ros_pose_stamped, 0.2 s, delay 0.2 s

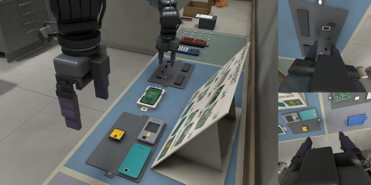R 306 -385 258, 0 0 -100, 0 -100 0, 94. L 299 258 63, 1 11 -99, -100 4 0, 44. Base. Camera 532 -689 540, -30 77 -56, 93 37 2
right_pose: {position: {x: 0.3063, y: -0.3849, z: 0.2582}, orientation: {x: -1.000, y: 0.000, z: 0.000, w: 0.001}}
right_gripper: {position: 0.0940}
left_pose: {position: {x: 0.2987, y: 0.2583, z: 0.0629}, orientation: {x: -0.692, y: 0.720, z: 0.036, w: 0.039}}
left_gripper: {position: 0.0445}
base: {forward: 0.0000, left: 0.0000, turn_left: 0.000}

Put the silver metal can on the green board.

right_pose: {position: {x: 0.3066, y: -0.3849, z: 0.2582}, orientation: {x: -1.000, y: 0.000, z: 0.000, w: 0.000}}
left_pose: {position: {x: 0.2972, y: 0.3386, z: 0.0468}, orientation: {x: -0.689, y: 0.724, z: 0.006, w: 0.007}}
base: {forward: 0.0001, left: 0.0000, turn_left: 0.000}
